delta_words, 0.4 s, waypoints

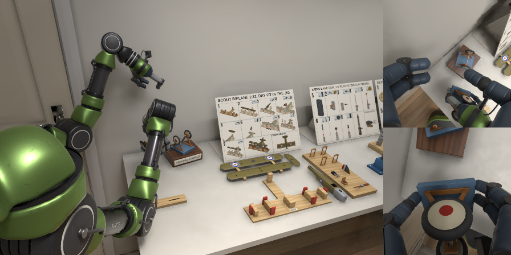R -133 587 946, 4 96 29, 68 19 -71, 78, tips 0 -48 145, 12 47 146, -12 47 146. L -154 380 1054, 28 82 50, 87 0 -49, 45, tips 0 32 129, 12 -31 131, -12 -31 130. Base. Camera 728, 1 47 88, 100 -2 0

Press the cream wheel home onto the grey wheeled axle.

R left 32 down 44 near 6 tipnear 18 cw 12 tipleft 7 close 15t500526497i500478498m500478498 L right 0 close 1t500499499i500500500m500500500 B500500500
